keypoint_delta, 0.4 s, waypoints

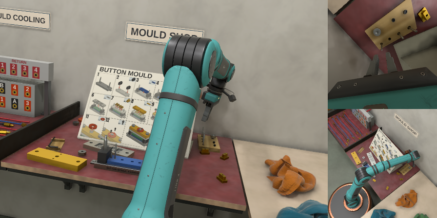R 225 340 1269, -18 98 8, -40 0 -92, 21. Base. Camera 444, 3 24 97, 99 -11 0

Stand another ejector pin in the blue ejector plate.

R498548501500499501500499501 B500500500
